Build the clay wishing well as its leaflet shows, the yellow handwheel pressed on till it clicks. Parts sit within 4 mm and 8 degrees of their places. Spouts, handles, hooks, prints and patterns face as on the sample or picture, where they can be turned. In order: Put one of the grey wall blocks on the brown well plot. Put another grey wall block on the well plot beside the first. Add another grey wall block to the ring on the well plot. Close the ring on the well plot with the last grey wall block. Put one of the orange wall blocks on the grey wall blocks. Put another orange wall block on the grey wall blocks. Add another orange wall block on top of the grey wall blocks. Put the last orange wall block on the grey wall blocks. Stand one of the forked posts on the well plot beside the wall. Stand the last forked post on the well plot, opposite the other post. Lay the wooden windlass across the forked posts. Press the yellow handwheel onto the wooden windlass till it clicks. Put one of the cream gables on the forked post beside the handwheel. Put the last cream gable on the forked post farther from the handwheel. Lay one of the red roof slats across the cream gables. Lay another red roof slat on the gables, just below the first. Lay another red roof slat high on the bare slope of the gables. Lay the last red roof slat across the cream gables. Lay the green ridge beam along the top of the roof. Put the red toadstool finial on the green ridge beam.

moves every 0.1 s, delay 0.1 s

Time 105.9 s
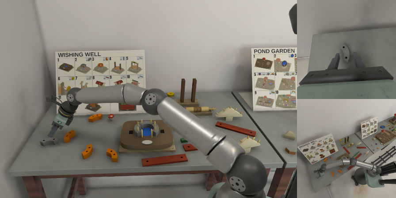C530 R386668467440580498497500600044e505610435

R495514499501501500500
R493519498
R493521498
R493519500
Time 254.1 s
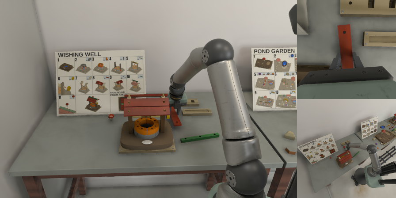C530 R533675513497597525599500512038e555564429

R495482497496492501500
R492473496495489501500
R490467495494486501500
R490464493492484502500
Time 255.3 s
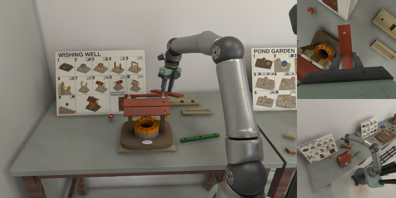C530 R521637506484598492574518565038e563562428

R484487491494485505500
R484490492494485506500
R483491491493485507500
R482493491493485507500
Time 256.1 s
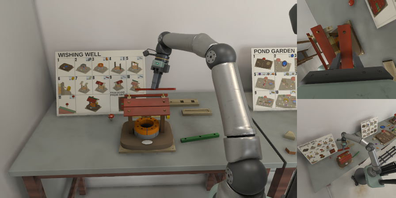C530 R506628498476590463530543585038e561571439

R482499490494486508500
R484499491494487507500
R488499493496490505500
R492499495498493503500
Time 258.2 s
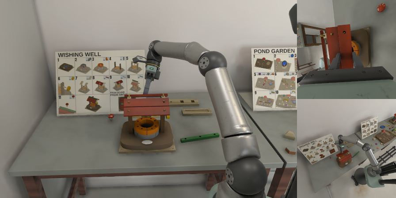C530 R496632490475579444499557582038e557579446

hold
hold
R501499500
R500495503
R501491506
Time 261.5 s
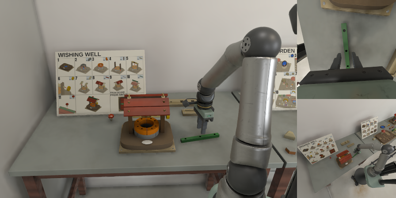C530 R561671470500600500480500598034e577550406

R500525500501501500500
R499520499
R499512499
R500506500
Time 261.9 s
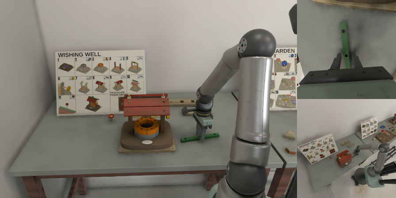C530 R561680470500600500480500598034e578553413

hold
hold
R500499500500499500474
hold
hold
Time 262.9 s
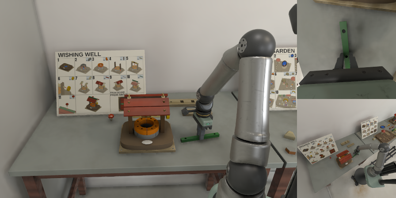C530 R561680470500600500480500598017e578553413

R499487500
R500492500
hold
hold
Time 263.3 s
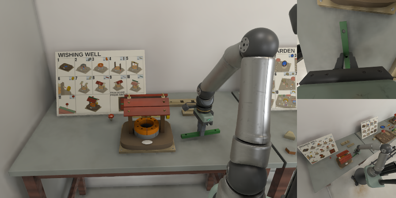C530 R561675470500600501480500598017e578551409

R499500500
hold
hold
R500494500
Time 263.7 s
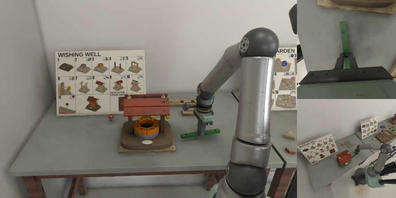C530 R561675470500600500480500598017e578551409

R499486500500501500500
R497473500
R496461500500501500500
R495452500500502500500
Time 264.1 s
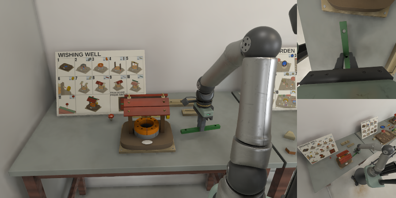C530 R560666470500600501481499598017e576549404

R494448500499502500500
R494447500499502500500
R494447500
R492447500500502500500
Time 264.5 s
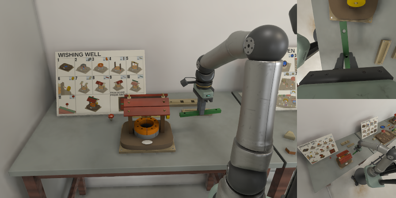C530 R558643470500600500484500599017e573546391

R488449499
R477456499499502500500
R464466498499503500500
R454480498500504500500
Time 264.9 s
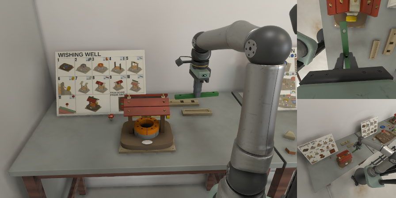C530 R550621470500600500487500599017e570545384

R449491497500504500500
R446498498500503500500
R446500497500503500500
R445500497500503501500e496505526
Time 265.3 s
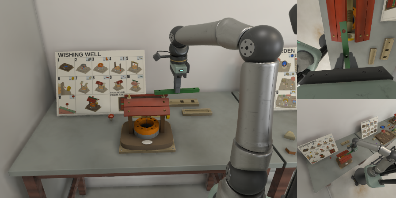C530 R527617469501600500492500600017e568545389

R446500497500504501500
R452500498
R457501497500502500500
R469501498500502500500
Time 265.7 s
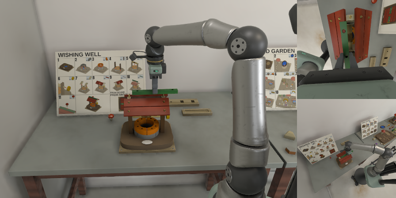C530 R504617468501600500497500600017e565548401

R482500499500502501500
R492499499
R498500500
hold
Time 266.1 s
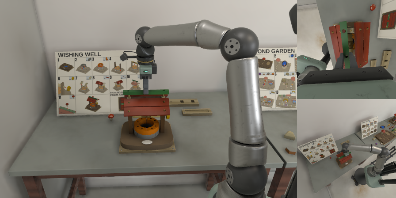C530 R497617468500600500500500600017e562550406

hold
R500500505500499500500
R500502510
R501504512
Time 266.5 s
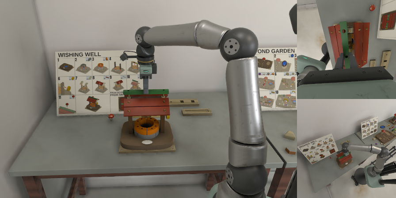C530 R497618469500600500499500600017e562551407

R501505511
R500505507501499500500
R500507502
R500508499
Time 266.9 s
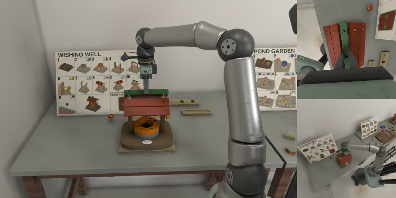C530 R497620473500600500498500600017e561552410

R500509500
R500509500
R500507500
R500504500
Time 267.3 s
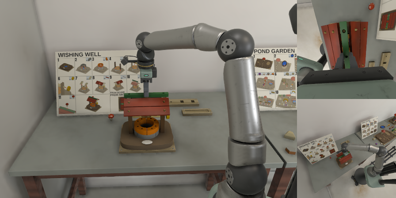C530 R497624473500600500498500600017e561552410

hold
hold
R500501500500500500511
hold
hold
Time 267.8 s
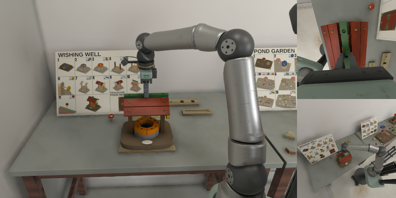C530 R497624473500600501498499600021e561552410

hold
R500499500
R500494500
R499488501500501500500
R495483503501505500500
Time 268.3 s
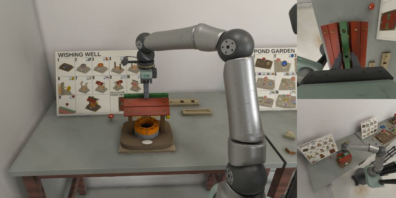C530 R497623473500600501498499600028e561552410

R491482507503510499500
R487487509505514499500
R484492511506516499500
R483494512507517499500
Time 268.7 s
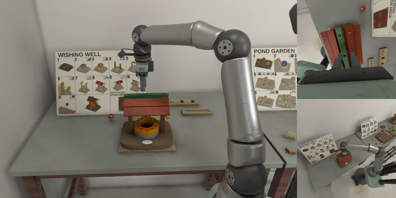C530 R493616476501600505512495599028e559553411

R483495512507517499519
R484495511506516499500
R484496511506516500500
R484496511507517500500
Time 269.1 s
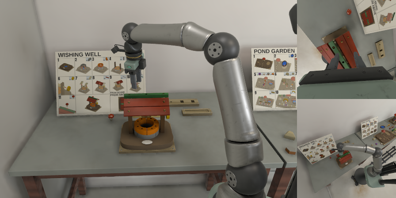C530 R486614481506599514536485592047e552556415

R484497511507517500500
R483497512507516501500
R484498512508516501500e484510508
R484498511508516501500
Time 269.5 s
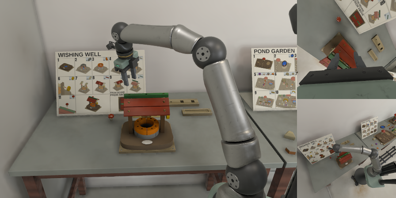C530 R479612486510597522559477577047e544560417

R484499511508516502500
R484500511508516502500
R484501511508516502500
R484504511508516503500
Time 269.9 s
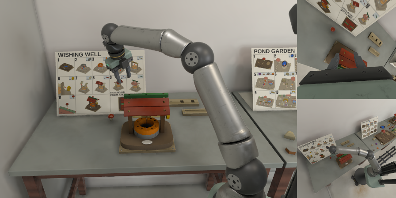C530 R472612491515594531577470557047e536565420

R485507511508516503500
R486511511509515503500
R486515510509515503500
R487519509509515504500
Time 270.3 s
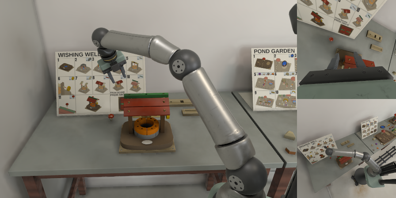C530 R465615496519590538589467532047e527571422

R487525509509515504500
R488530508509514504500
R489533508509514505500
R489535508510514506500
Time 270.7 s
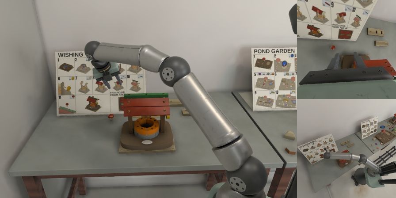C530 R459626500524586545595470506047e520576422

R489536508510514506500
R489536508510514506500
R489536509510513506500e484521504
R488535508510513506500
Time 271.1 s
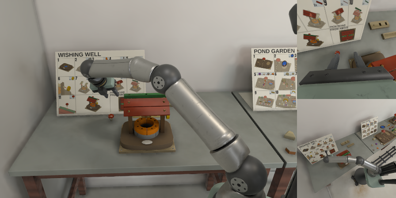C530 R454642504528580552596480481047e512583423

R489535508510513507500
R490533507510512507500
R491528506509510505500
R493520504506507504500
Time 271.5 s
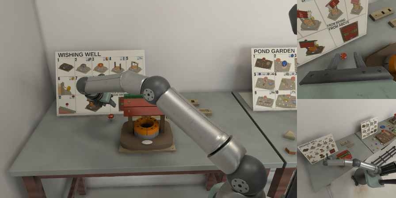C530 R450657508531575559591494460047e505594424

R496512502504504503500
R499505502502502501500
hold
R500500500
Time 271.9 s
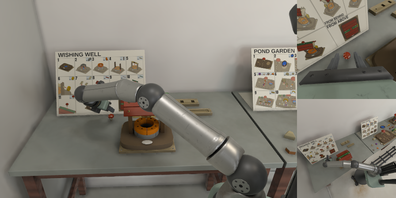C530 R448663509533572561588500452047e501600424

hold
R500500500499500500500
R500501501497500502500
R501504502495500503500
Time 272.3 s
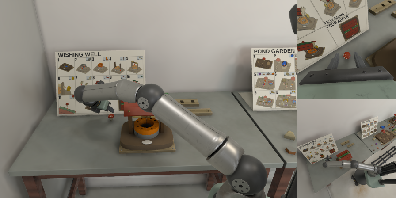C530 R448663509533572561588500452047e501600424

R503510503493500504500
R503517504492500504500
R504522507
R504523507
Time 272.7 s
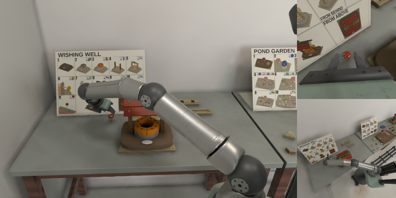C530 R449668510529579554588500452047e504601428

R503517505
R502511503
R501506502
hold
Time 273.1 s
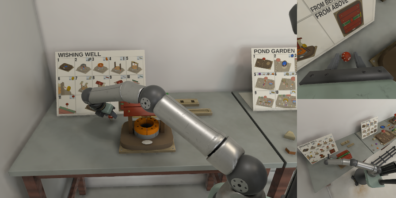C530 R450676513529580553588500452047e503605430

hold
R499500500500500500471
hold
R500500499
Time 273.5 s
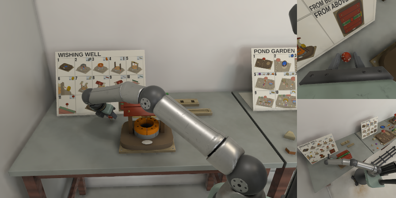C530 R450676513529580553588500452030e503605430

hold
R500499500
R500494500
R500488500
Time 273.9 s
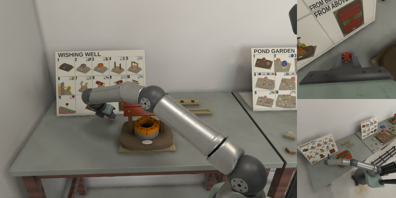C530 R450676513529580553588500452029e503605430

R500485500
R500487500
R500492500
hold
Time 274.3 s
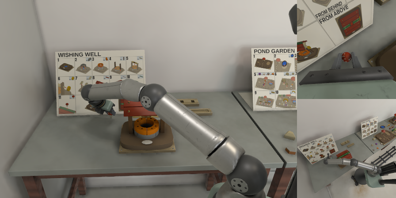C530 R450670513529580553588500452029e504603429

hold
hold
R501495499
R503488498
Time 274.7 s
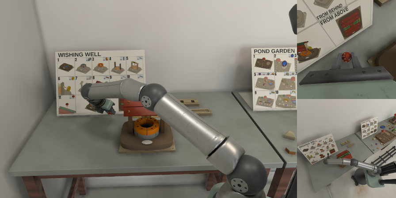C530 R450669513529580553588500452029e504602429

R506476496e510482499
R509466494
R511457492
R513453490499501500500
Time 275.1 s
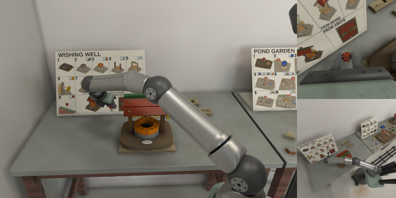C530 R453657510528580553588500453029e508595428

R513451490
R513451491
R513451491
R513451491
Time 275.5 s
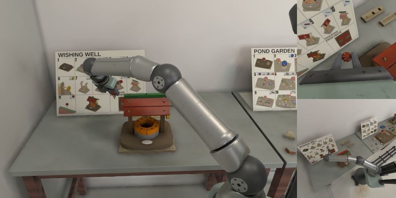C530 R459635506529580552588500452029e514582423

R514452490
R516454488
R522459483
R528467478e529470482
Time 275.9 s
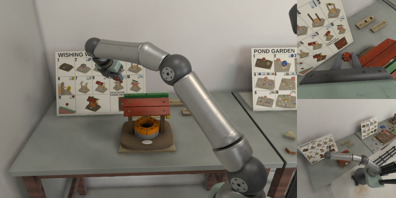C530 R465614501529580552588500452029e520572418

R535480474e536467477
R538495471e538468472
R540504468500501500500e538471470
R540508469
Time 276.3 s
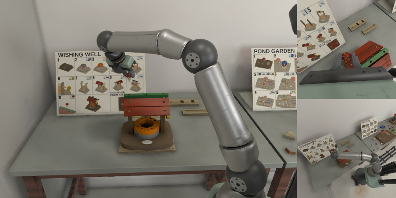C530 R481608488529580553588500452029e535558407

R536509472
R530509476
R521507484
R513505491
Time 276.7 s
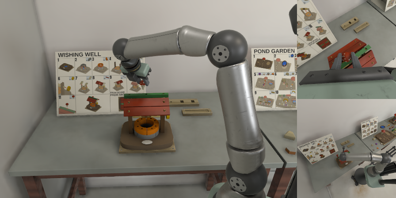C530 R496611477529580553587500451029e550549394

R506503496
hold
hold
hold
hold
